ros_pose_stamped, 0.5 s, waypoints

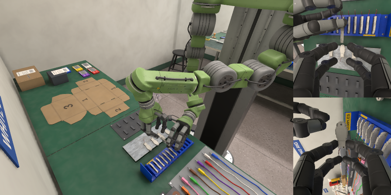R 534 49 96, 95 25 -20, -21 0 -98, 11, tips 18 -14 146, 18 13 146, -18 7 144, -18 -7 144. L 550 -32 124, -20 20 -96, 98 1 -21, 17, tips 19 17 146, 18 -16 146, -18 -17 147, -18 17 146. Base. Camera 897 277 636, -55 -60 -59, -75 66 2
right_pose: {position: {x: 0.5337, y: 0.0493, z: 0.0961}, orientation: {x: -0.600, y: 0.490, z: -0.371, w: 0.512}}
right_gripper: {position: 0.0109}
right_thumb: {thumb_x: 0.0184, thumb_y: -0.0136, thumb_z: 0.1464}
right_index: {index_x: 0.0184, index_y: 0.0134, index_z: 0.1464}
right_middle: {middle_x: -0.0184, middle_y: 0.0073, middle_z: 0.1443}
right_ring: {ring_x: -0.0184, ring_y: -0.0073, ring_z: 0.1443}
left_pose: {position: {x: 0.5500, y: -0.0321, z: 0.1239}, orientation: {x: -0.705, y: -0.694, z: 0.002, w: 0.146}}
left_gripper: {position: 0.0172}
left_thumb: {thumb_x: 0.0186, thumb_y: 0.0168, thumb_z: 0.1462}
left_index: {index_x: 0.0184, index_y: -0.0165, index_z: 0.1463}
left_middle: {middle_x: -0.0184, middle_y: -0.0171, middle_z: 0.1467}
left_ring: {ring_x: -0.0184, ring_y: 0.0167, ring_z: 0.1464}
base: {forward: 0.0000, left: 0.0000, turn_left: 0.000}

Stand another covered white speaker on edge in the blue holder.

right_pose: {position: {x: 0.5336, y: 0.0493, z: 0.0960}, orientation: {x: -0.600, y: 0.490, z: -0.371, w: 0.511}}
right_gripper: {position: 0.0000}
right_thumb: {thumb_x: 0.0184, thumb_y: -0.0087, thumb_z: 0.1448}
right_index: {index_x: 0.0184, index_y: 0.0069, index_z: 0.1442}
right_middle: {middle_x: -0.0184, middle_y: 0.0069, middle_z: 0.1436}
right_ring: {ring_x: -0.0184, ring_y: -0.0069, ring_z: 0.1436}
left_pose: {position: {x: 0.5442, y: -0.0241, z: 0.0994}, orientation: {x: -0.705, y: -0.694, z: 0.002, w: 0.146}}
left_gripper: {position: 0.0176}
left_thumb: {thumb_x: 0.0187, thumb_y: 0.0167, thumb_z: 0.1458}
left_index: {index_x: 0.0184, index_y: -0.0166, index_z: 0.1463}
left_middle: {middle_x: -0.0184, middle_y: -0.0172, middle_z: 0.1467}
left_ring: {ring_x: -0.0184, ring_y: 0.0168, ring_z: 0.1464}
base: {forward: 0.0001, left: 0.0000, turn_left: 0.000}
